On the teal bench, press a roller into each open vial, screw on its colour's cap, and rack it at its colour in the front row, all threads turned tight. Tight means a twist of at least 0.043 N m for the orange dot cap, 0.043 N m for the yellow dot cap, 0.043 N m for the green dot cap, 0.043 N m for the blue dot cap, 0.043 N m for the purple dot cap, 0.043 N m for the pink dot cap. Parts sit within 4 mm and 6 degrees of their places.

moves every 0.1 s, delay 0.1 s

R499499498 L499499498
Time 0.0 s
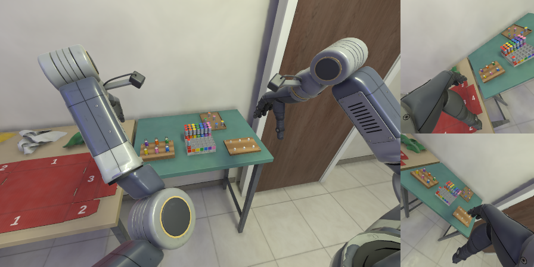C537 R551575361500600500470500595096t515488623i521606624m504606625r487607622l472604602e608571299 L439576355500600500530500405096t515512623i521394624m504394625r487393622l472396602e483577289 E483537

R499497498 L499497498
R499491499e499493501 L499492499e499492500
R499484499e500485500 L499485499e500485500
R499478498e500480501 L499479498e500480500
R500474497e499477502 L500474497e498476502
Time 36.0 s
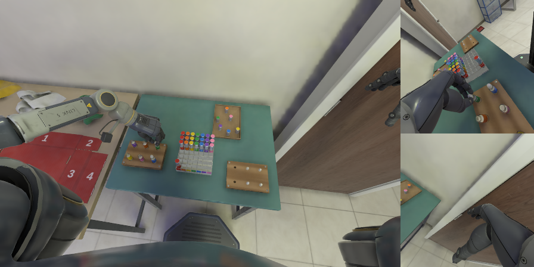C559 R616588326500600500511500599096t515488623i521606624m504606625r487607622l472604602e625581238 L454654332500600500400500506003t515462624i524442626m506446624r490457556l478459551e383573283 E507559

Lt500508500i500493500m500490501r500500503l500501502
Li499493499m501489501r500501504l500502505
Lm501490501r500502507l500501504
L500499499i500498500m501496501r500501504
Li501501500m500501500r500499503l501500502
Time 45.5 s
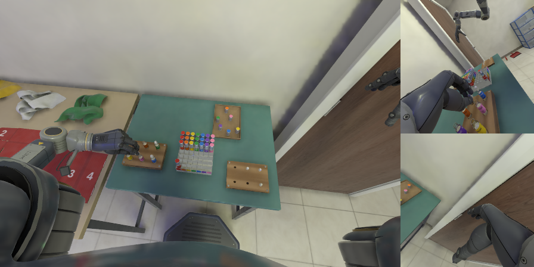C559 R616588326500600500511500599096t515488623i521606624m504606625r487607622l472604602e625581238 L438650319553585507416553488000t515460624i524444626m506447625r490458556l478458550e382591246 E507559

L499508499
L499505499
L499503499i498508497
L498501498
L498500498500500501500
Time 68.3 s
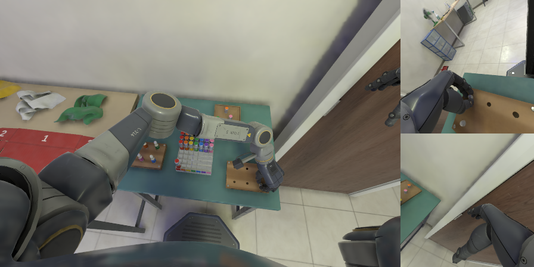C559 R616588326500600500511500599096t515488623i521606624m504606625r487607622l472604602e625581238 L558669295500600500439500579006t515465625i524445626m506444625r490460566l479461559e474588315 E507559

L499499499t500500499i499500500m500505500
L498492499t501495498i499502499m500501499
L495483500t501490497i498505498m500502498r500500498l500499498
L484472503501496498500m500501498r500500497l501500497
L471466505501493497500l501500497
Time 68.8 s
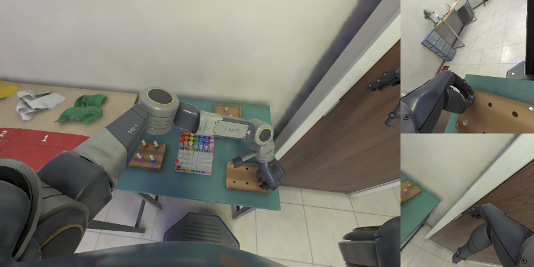C559 R616588326500600500511500599096t515488623i521606624m504606625r487607622l472604602e625581238 L557664295500600500438500579002t515463624i524446626m506446625r490460565l479461558e472586317 E507559

L460464506501490496500m500503498r500500497l501500497
L455466507501489495500t501491497i498507497m500504498r500500497e439481512
L454469506500489494500t502490497m500505498l500500498
L453473506500488495500t502489496r500500497l500500498
L450482508500487495500l500500498
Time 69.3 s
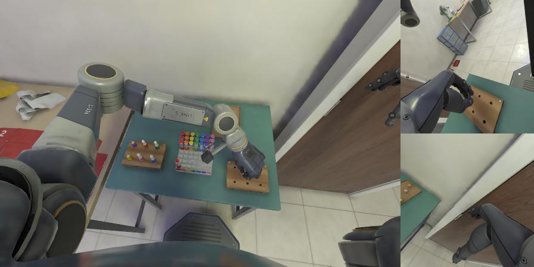C559 R616588326500600500511500599096t515488623i521606624m504606625r487607622l472604602e625581237 L536646299510599503424505565002t514463624i524446626m506446625r490460560l479461554e443575324 E507559

L447492508500487494500r500499497l500499498
L445498508499487493500
L445499509499487493500
L446500509499486493500r499499499l500499499
L446500509499486494500e442514439
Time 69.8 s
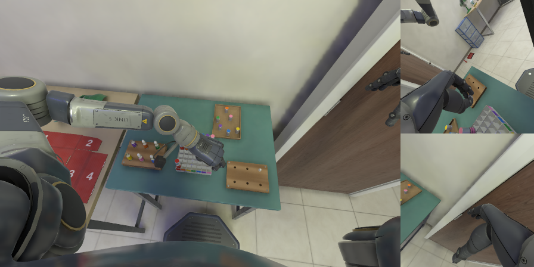C559 R616588326500600500511500599096t515488623i521606624m504606625r487607622l472604602e625581237 L507642305521598507411516544002t515463624i524446626m506446625r491459557l479460552e405572310 E507559

L446500509499486494500e450515431
L446501509498487493500r500499499l500499499
L446501510498487493500
L445500510497487493500
L445500510497487493500e491510437
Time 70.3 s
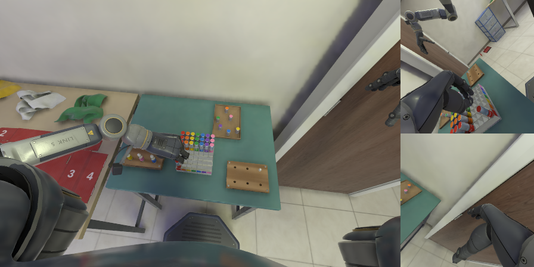C559 R616588326500600500511500599096t515488623i521606624m504606625r487607622l472604602e625581238 L479642310532594511406529519002t515463624i524446626m506446625r490458556l478458551e381580272 E507559

L446501510497487493500e497509445
L446501509496487493500e501507455
L446501510496487493500e503505464
L446501510496487493500e505506473
L447502509496488493500
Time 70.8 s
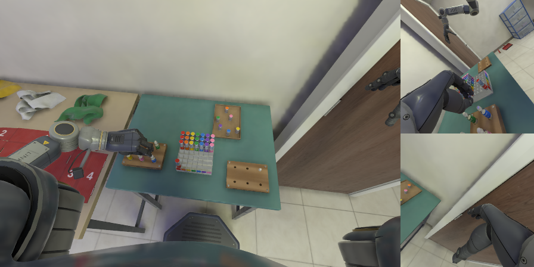C559 R616588326500600500511500599096t515488623i521606624m504606625r487607622l472604602e625581238 L450642315542590514410543494002t515463624i524446626m506446625r490458556l478458551e379584244 E507559

L448508509495489492500
L452514508496489493500
L466517506497492495500
L481515503498496498500t501491497i499506498r500499500
L493509501t501490497
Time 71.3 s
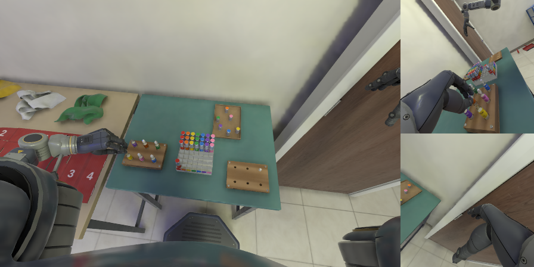C559 R616588326500600500511500599096t515488623i521606624m504606625r487607622l472604602e626581238 L427648320550585516419553475002t515463624i524446626m506446625r490458556l478458551e382589238 E507559

Lt501493498i499505498m499503498
L500500498500500500500
Ll500500501
L500500499m500503499
hold
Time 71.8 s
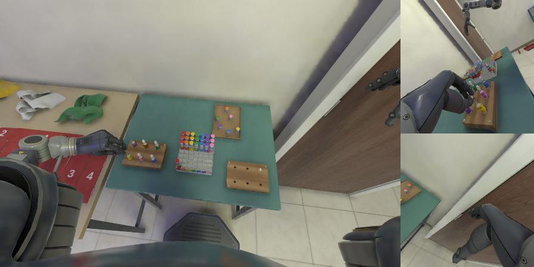C559 R616588326500600500511500599096t515488623i521606624m504606625r487607622l472604602e625581238 L426650320550585516419553474002t514463624i524446625m506446624r490457556l478458551e382590239 E507559

hold
hold
L501500499
hold
hold
hold
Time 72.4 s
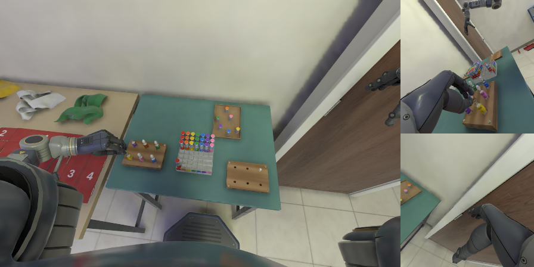C559 R616588326500600500511500599096t515488623i521606624m504606625r487607622l472604602e626581238 L426650320550585516419553474002t514463624i524446625m506446625r490457556l478458551e382590239 E507559

L499504499
L499508499
L499507499
L499505499
L499502499
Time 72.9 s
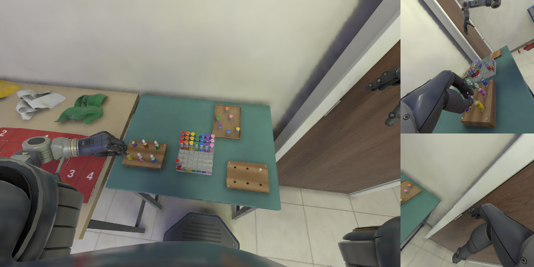C559 R616588326500600500511500599096t515488623i521606624m504606625r487607622l472604602e626581238 L426653320550585516419553474002t514463624i524446625m506446625r490457556l478458551e383591240 E507559

L498501498
L497500498500500501500
L498500499499500503500
L501499500497500509500
L504499500495500515500
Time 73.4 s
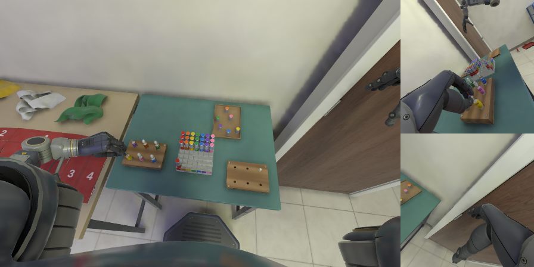C559 R616588326500600500511500599096t515488623i521606624m504606625r487607622l472604602e626581238 L425654320547587515417550473002t514463624i524446625m506446625r490457556l478458551e383591240 E507559

L505499500495500517500
L506499501495500517500
L506499501495500517500
L506499501495500517500
L506500501495500517500
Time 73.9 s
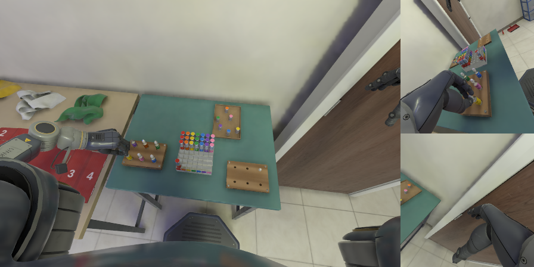C559 R616588326500600500511500599096t515488623i521606624m504606625r487607622l472604602e625581238 L426654320518598505406518470001t514462624i524446625m506447625r490457556l478458551e377576245 E507559

L506501501496500515500e496472527
L504501500498500509500e499484518
L501501499499500503500e500497506
Lt503491497i498506498
Lt503490497
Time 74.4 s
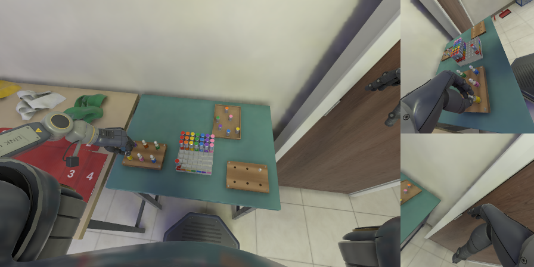C559 R616588326500600500511500599096t515488623i521606624m504606625r487607622l472604602e625581238 L428654321500600500405500470001t514463624i524447625m506447624r490457556l478458551e375565255 E507559

Lt502492497i499505498
Lt500497499i500502499m500501499
Lt500501500i500499500m500499500
L500500499t500502500i500498500m500497500
Lt500503500i500496500m500496500
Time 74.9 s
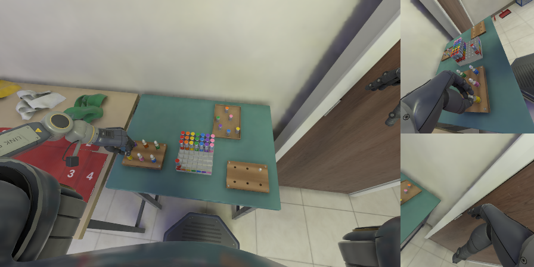C559 R616588326500600500511500599096t515488623i521606624m504606625r487607622l472604602e625581238 L428654321500600500405500470003t514464624i525446625m506447624r490457556l478458551e375565255 E507559

Lt500504500i500496500m500495501
Lt500506500i501490500m500490501r500502503l501502503
Li500490499m501490501r500501503l500501503
Lt501503500i499494500m501494501r500502506l500501504
Li499499500m500499500r500501503
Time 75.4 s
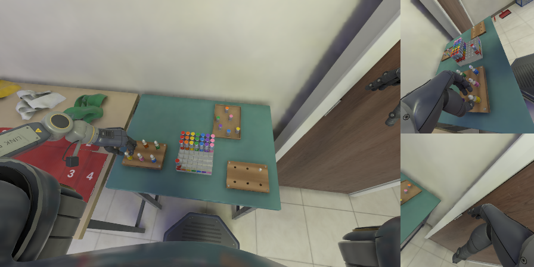C559 R616588326500600500511500599096t515488623i521606624m504606625r487607622l472604602e626581238 L428654320500600500405500470018t514470624i525436625m506437625r490458559l478460553e375565254 E507559

Lm500501500
Lm500501500r500500502l500500502
L500498499
L500495499r500500502
L500492499r500500502l501500501
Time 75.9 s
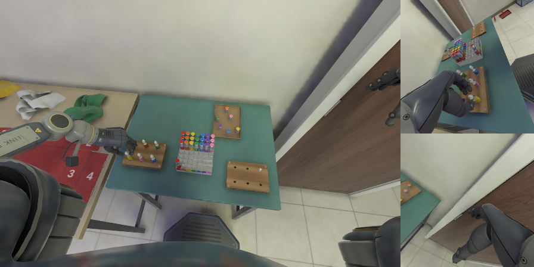C559 R616588326500600500511500599096t515488623i521606624m504606625r487607622l472604602e626581238 L428653320500600500405500470020t515471624i524435625m506436625r490459563l478460557e375565254 E507559

L501491499l501500501
L504491500r500500502
L508494502r500501501l500501501
L511498503
L509501502
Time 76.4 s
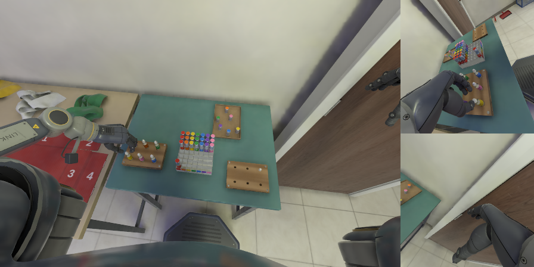C559 R616588326500600500511500599096t515488623i521606624m504606625r487607622l472604602e626581238 L431649321500600500405500470020t515471624i524435625m506436625r490460566l478460559e375562255 E507559

L504503500l501500501
L501506499
L500508499
L500510499
L500513498
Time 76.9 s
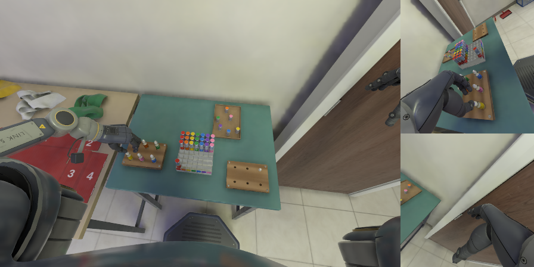C559 R616588326500600500511500599096t515488623i521606624m504606625r487607622l472604602e625581238 L432651322500600500405500470020t514470624i524435625m506436625r490460566l479461560e375563258 E507559

L500514499t501501501
L499515499
Lt503501502
hold
hold
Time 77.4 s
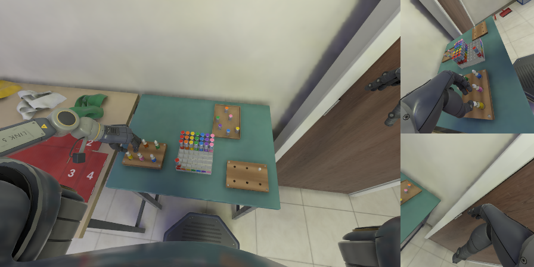C559 R616588327500600500511500599096t515488623i521606624m504606625r487607622l472604602e625582239 L432652323498600500405499469019t513470623i524435625m506436625r490460566l479461560e374563260 E507559

L499507499t504502502
L501498499
L508486499500502498500t504503502
L518476498500504499500t501500500i500499500
L533480495500508499500t498499499i500501500
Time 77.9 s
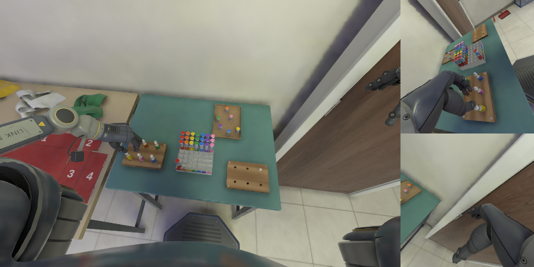C559 R616588326500600500511501599096t515488623i521606624m504606625r487607622l472604602e626581238 L435647322499600500404499472022t517472625i524435625m506436625r490460566l479461560e375560259 E507559

L546490493501512499500e506497531
L552497493501513500500e509502539
L553499494500513500500e514502546
L553500494500513499500
L553500494500513499500
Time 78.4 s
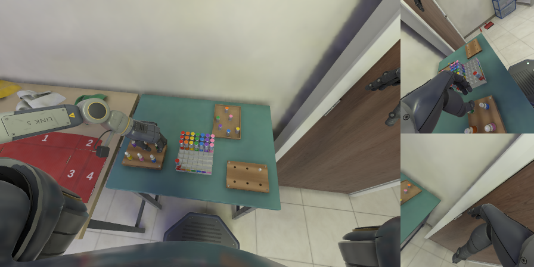C559 R616588326500600500511500599096t515488623i521606624m504606625r487607622l472604602e625581238 L460644319499600500400499493020t515471624i524436625m506436625r490460566l479461560e379557277 E507559

L552500493500513500500
L552500494500514500500
L552499494500514499500
L552499494501513499500e541508540
L552500493501513500500e545510537
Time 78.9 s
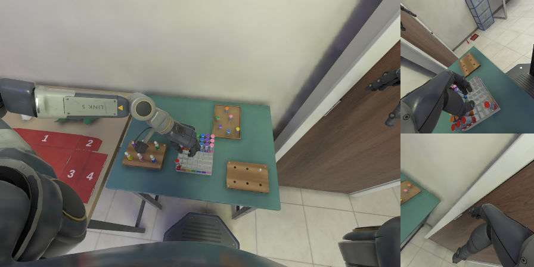C559 R616588326500600500511500599096t515488623i521606624m504606625r487607622l472604602e625581238 L486644317499600500401500517020t515471624i524436625m506436625r490460566l479461560e396558303 E507559

L552500493500513500500
L552499494500513499500
L552499494500513499500
L552500494500513499500
L552500493500513500500
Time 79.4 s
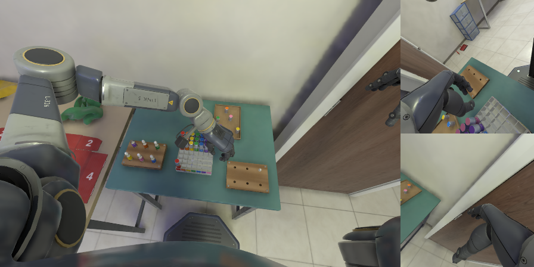C559 R616588326500600500511500599096t515488623i521606624m504606625r487607622l472604602e625581237 L518644314499600500410500543020t515471624i524436625m506436625r490460566l479461560e422564321 E507559

L551500494501513500500
L551502494501513499500
L549511494500513499500
L546521494500512499500
L542528495501511499500
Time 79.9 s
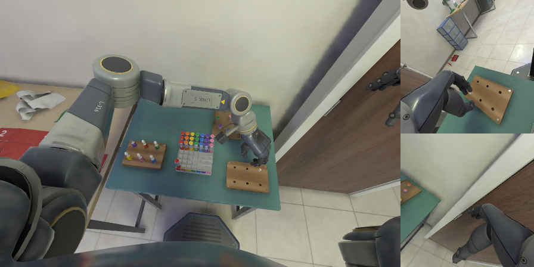C559 R616588326500600500511500599096t515488623i521606624m504606625r487607622l472604602e625581237 L546648311499600500423500564020t515471624i524436625m506436625r490460566l479461560e453571325 E507559

L536532496501509499500
L522528497500506500500
L508521498
L501511500501500499500
hold
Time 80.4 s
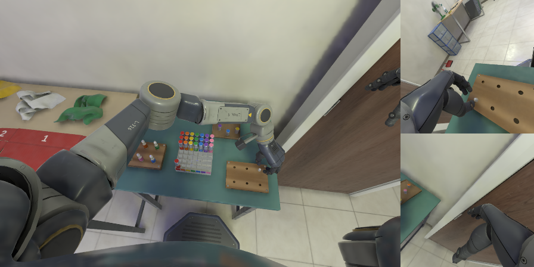C559 R615588326500600500511500599096t515488623i521606624m504606625r487607622l472604602e624581238 L560662310499600500431500573020t515471624i524436625m506436625r490460566l479461560e474582318 E507559

hold
hold
hold
hold
L499498499
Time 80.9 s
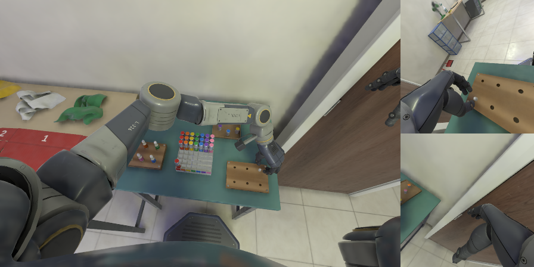C559 R616588326500600500511500599096t515488623i521606624m504606625r487607622l472604602e625581237 L560662310500600500431500572020t515471624i524436625m506436625r490460566l479461560e474583317 E507559

hold
hold
hold
hold
L498506498
L498512498
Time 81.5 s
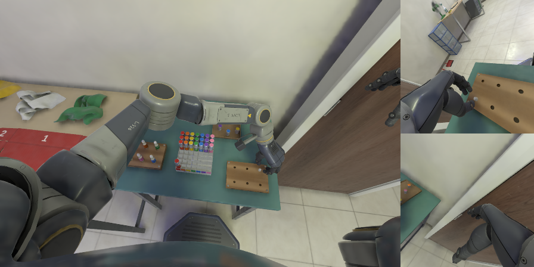C559 R616588326500600500511500599096t515488623i521606624m504606625r487607622l472604602e625581237 L560662310500600500431500572020t515471624i524436625m506436625r490460566l479461560e474583317 E507559

L498514499
L499513500
L499509499
L499504499t500496500i500503500m500504500
L499502499i500504500m500505500
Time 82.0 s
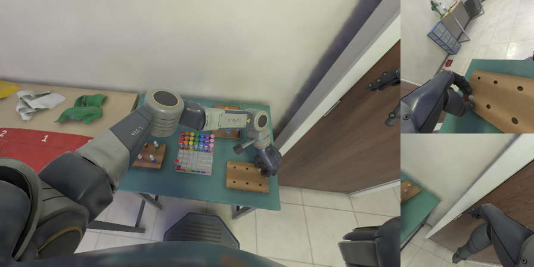C559 R616588326500600500511500599096t515488623i521606624m504606625r487607622l472604602e625581237 L560669310500600500431500572020t515471624i524436625m506436625r490460566l479461560e476587315 E507559

Lt500496500i500504500m500505500
Lt500496500i500504500m500505500
Lt500496500i500504500m500505500
Lt500495500i500504500m500505500
Lt500495500i500505500m500505500
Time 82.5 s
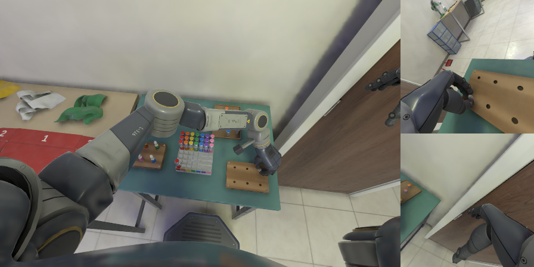C559 R616588326500600500511500599096t515488623i521606624m504606625r487607622l472604602e625581237 L560669310500600500431500572007t515465625i524443625m506444625r490460566l479461560e476587315 E507559

L499499499t500494500i500505500m500505500
L498492499t500499499i499505500m500500499
L495483499500499499500t500494498i499501499m500502498
L484472503500496498500t501490496i498502498m499504497r500499498l500500498
L471465505500494497500t501487496i499503498m499506498r500500497
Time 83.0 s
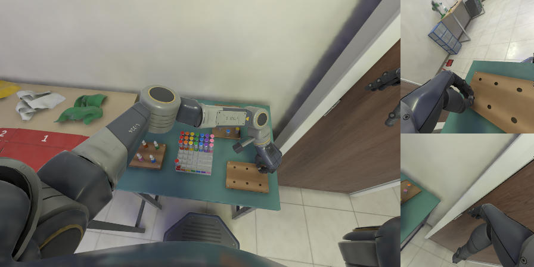C559 R616588326499600500511500599096t515488623i521606624m504606625r487607622l472604602e624581238 L558664310501600501430500572003t515464625i524446626m507446625r490460566l479461560e473585317 E507559

L461463507501492495500t501490497m499505498l500500497
L456466506501491495500i499505498m500505498r500500497
L453469506500490495500t501490497i499506498r500500497l501500498
L453472506499490495500t501489496m500506497r500500497l501499498e436489497
L450482508500489494500r500500497l501499498
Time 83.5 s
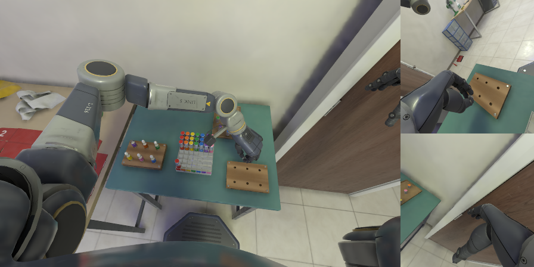C559 R616588326500600500511500599096t515488623i521606624m504606625r487607622l472604602e625581237 L537646314509600503419506559002t515463624i524445625m506446625r490460561l479460556e444573324 E507559

L447492508500489494500i498506498l500500498
L445498509499489494500r500499497l500500498
L445500509499488493500
L446500509499488493500l500499498
L446500509498489494500
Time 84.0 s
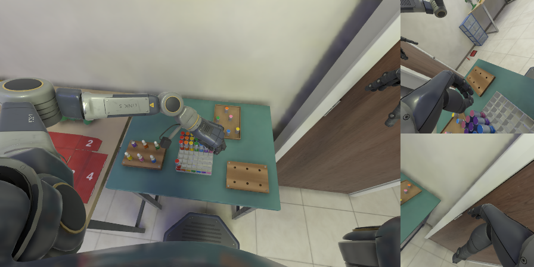C559 R616588326500600500511500599096t515488623i521606624m504606625r487607622l472604602e625582237 L509643319521598506410517540002t515462624i524445625m506447625r491459558l479460553e408574312 E507559

L446500509498489494500t500489497r499499499
L446500510498488493500e462516444
L446500509498489493500e470516444
L446500510498489494500r500499499l500499499e478513448
L446501510497489494500
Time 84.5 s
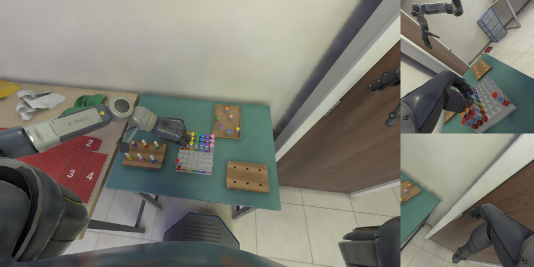C559 R616588326500600500511500599096t515488623i521606624m504606625r487607622l472604602e625582238 L483642324531595508407529521002t515463625i524445625m506447625r490458557l479459552e385582283 E507559

L446501510497489493500
L446500509497489493500
L446500509496489493500
L446501509496489493500
L447502510496489493500
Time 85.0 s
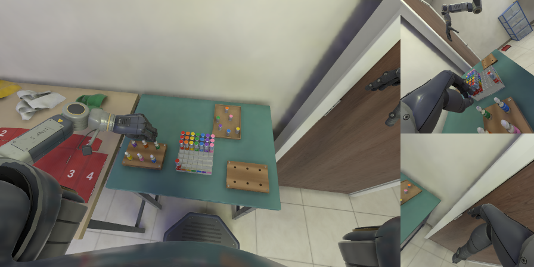C559 R616588326500600500511500599096t515488623i521606624m504606625r487607622l472604602e625581238 L451642330543590511410544497002t515463625i524445625m506447625r490458556l478458551e380586260 E507559

L448508509496490493500
L452514508496491494500
L466517506497494496500
L482516503498497498500
L493509501
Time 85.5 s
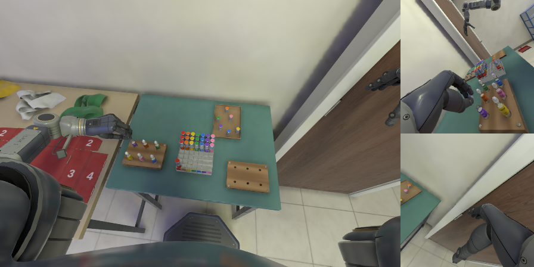C559 R616588326500600500511500599096t515488623i521606624m504606625r487607622l472604602e626581238 L428648334551585512417553481002t515463625i524445625m506447625r490458556l478458551e382590256 E507559

hold
hold
L501499498500500500500
L500501499
L500504499
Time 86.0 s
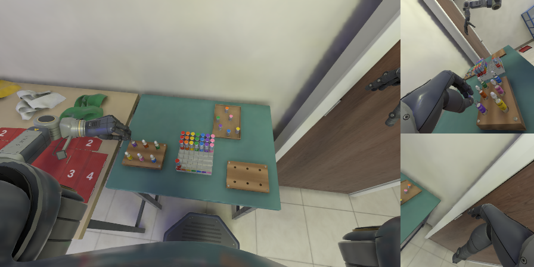C559 R616588326500600500511500599096t515488623i521606624m504606625r487607622l472604602e625581238 L427650335551585512417553480002t515463625i524445625m506447625r490458556l478458551e382591257 E507559

L500507499
L500507499
L499505499
L498503498
L498501498
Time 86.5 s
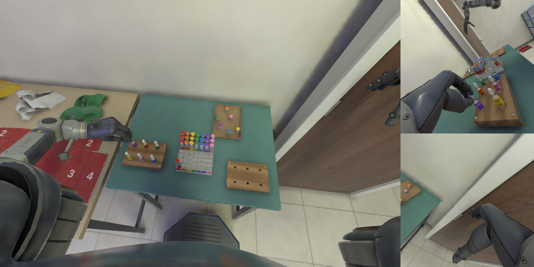C559 R616588326500600500511500599096t515488623i521606624m504606625r487607622l472604602e626581238 L427653335551585512418553480002t515463625i524445625m506447625r490458556l478458551e383593258 E507559

L498500499500500501500
L499500499500500503500
L501499499498500509500
L503498500497500515500
L505498500496500517500
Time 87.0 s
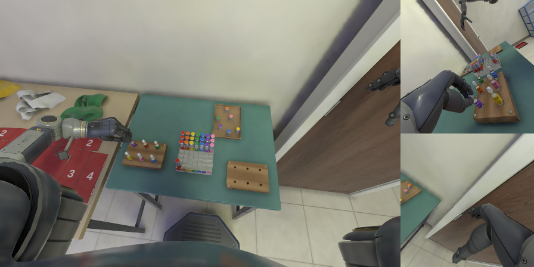C559 R616588326500600500511500599096t515488623i521606624m504606625r487607622l472604602e626581238 L426653334543590510413544479002t515463625i524445625m506447625r490458556l478458551e382591257 E507559

L506499500496500517500e492477507
L507499501496500517500e493475509
L507499501496500517500e494472515
L507500501496500517500e496472519
L506501500497500516500
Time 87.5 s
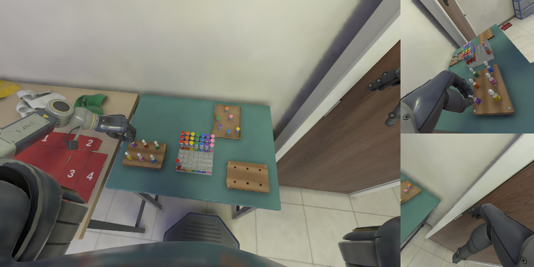C559 R616588326500600500511500599096t515488623i521606624m504606625r487607622l472604602e626581238 L429654335512599503404512477002t515462625i524445625m506447625r490458556l478458551e378577262 E507559

L504501499498500510500
hold
hold
hold
Lt500494498i499503499m500502499
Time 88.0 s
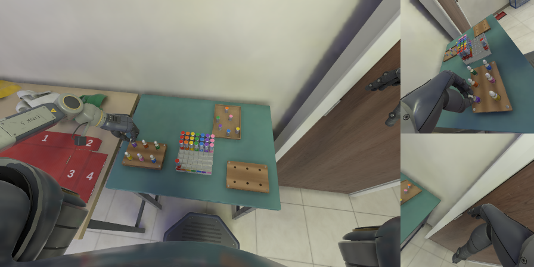C559 R616588326500600500511500599096t515488623i521606624m504606625r487607622l472604602e625581238 L429654335500600500403500476002t515463625i524445625m506447625r490458556l478458551e377569268 E507559

Lt500501500i500501500m500501500
L500500499t500502500i500498500m500498500
Lt500502500i500497500m500497500
Lt500503500i500495500m500495500
Lt500507500i500492500m500490500r500501502l500501501
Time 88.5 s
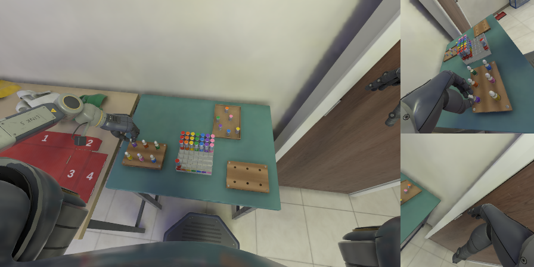C559 R616588326500600500511500599096t515488623i521606624m504606625r487607622l472604602e625581238 L430654335500600500403500477006t515465625i524443625m506444625r490458556l478458551e377569268 E507559

Lt500505500i500493500r500502506l501503503
Lr500501505l500501504
Lr500501503l500501503
Lr500500502l500499504
Lr500500502l501501504
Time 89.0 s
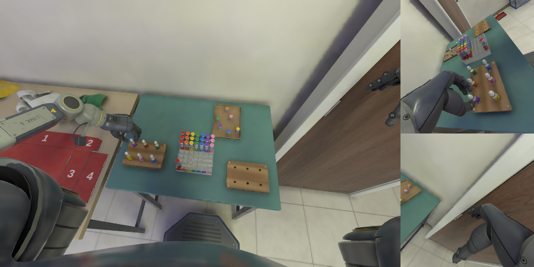C559 R616588326500600500511500599096t515488623i521606624m504606625r487607622l472604602e625581238 L430654335500600500403500477020t515471625i524436625m506435625r490460561l478460555e377570268 E507559

Lr500500502l501501504
L500497499r500500502
L500493499r500500502
L500491500r500500502
L502490500r500500502
